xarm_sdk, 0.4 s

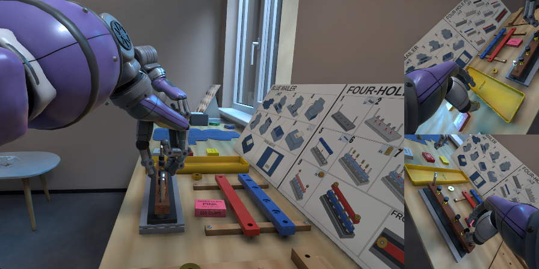R 459 -78 99, 0 0 -100, 88 47 0, 21, tips 15 29 124, 24 65 125, 6 65 125, -10 40 66. L 495 247 133, 0 0 -100, -89 45 0, 36, tips 15 -21 124, 24 -72 125, 6 -72 125, -10 -40 66. Base. Camera 448 -521 247, 18 97 -19, 98 -18 4
right.set_servo_cartesian([458.5, -77.9, 99.2, -180.0, 0.0, 117.9])
right.set_gripper_position(186)
right.move_thumb(14.9, 28.9, 124.4)
right.move_index(23.6, 65.2, 125.1)
right.move_middle(6.1, 64.6, 125.1)
right.move_ring(-10.0, 40.3, 66.4)
left.set_servo_cartesian([495.4, 247.2, 133.1, -180.0, 0.3, -116.8])
left.set_gripper_position(315)
left.move_thumb(14.7, -21.5, 124.2)
left.move_index(23.8, -72.4, 125.1)
left.move_middle(6.0, -71.7, 125.2)
left.move_ring(-10.0, -40.5, 65.9)
base.move(0.0, 0.0, 0.0)

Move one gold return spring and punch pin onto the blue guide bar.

right.set_servo_cartesian([458.5, -77.8, 83.3, -180.0, 0.0, 117.9])
right.move_thumb(15.1, 29.3, 124.4)
right.move_index(23.6, 64.5, 125.0)
right.move_middle(6.1, 64.0, 125.3)
right.move_ring(-9.8, 40.3, 66.8)
left.set_servo_cartesian([495.6, 247.1, 133.1, -180.0, 0.3, -116.7])
left.set_gripper_position(316)
left.move_thumb(14.8, -21.0, 124.2)
left.move_index(23.3, -73.0, 125.1)
left.move_ring(-10.1, -40.9, 65.6)
base.move(-0.1, 0.0, 0.0)
